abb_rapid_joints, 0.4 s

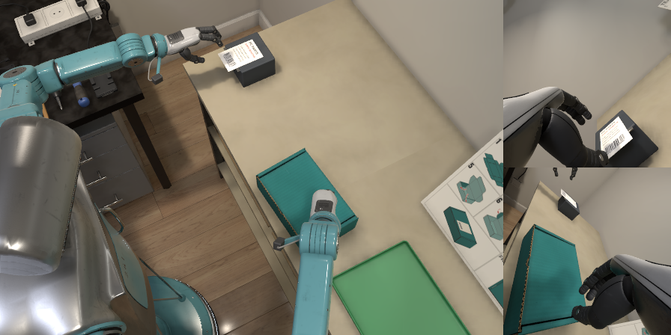R joints 76 37 -71 96 65 -54 0, 578 -96 146, 17 0 -99, 57 81 10, 21, tips 15 29 124, 21 65 126, 4 65 125. L joints -4 61 8 102 44 -18 18, 547 484 145, 59 -1 -81, -81 1 -59, 56, tips 15 -11 124, 21 -82 126, 4 -83 125. Torso joints 280. Base. Camera 297 -423 1209, 16 44 -89, 89 -44 -6
T_ROB_R: MoveAbsJ [76.1,36.9,-71.4,95.5,64.7,-53.6,-0.1], vmax, fine, tool0;
T_ROB_R: g_MoveTo 20.9;
T_ROB_R: Set_thumb [15.1,29.1,124.3];
T_ROB_R: Set_index [21.2,64.9,125.6];
T_ROB_R: Set_middle [4.0,65.1,125.0];
T_ROB_L: MoveAbsJ [-4.5,61.3,8.5,101.8,43.9,-17.9,18.4], vmax, fine, tool0;
T_ROB_L: g_MoveTo 56.1;
T_ROB_L: Set_thumb [14.6,-11.2,124.0];
T_ROB_L: Set_index [21.3,-82.0,125.6];
T_ROB_L: Set_middle [4.2,-82.6,125.1];
Set_torso [280.3];
Set_base [0.0,0.0,0.0];

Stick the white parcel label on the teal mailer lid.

T_ROB_R: MoveAbsJ [78.4,33.2,-69.9,79.7,83.6,-53.8,-35.6], vmax, fine, tool0;
T_ROB_R: g_MoveTo 23.3;
T_ROB_R: Set_thumb [14.8,27.2,124.7];
T_ROB_R: Set_index [21.1,65.9,125.8];
T_ROB_R: Set_middle [4.0,65.6,125.2];
T_ROB_L: MoveAbsJ [-4.3,61.1,8.4,101.8,43.6,-18.1,18.3], vmax, fine, tool0;
T_ROB_L: g_MoveTo 56.2;
T_ROB_L: Set_index [21.3,-82.2,125.6];
Set_base [0.2,0.0,0.0];
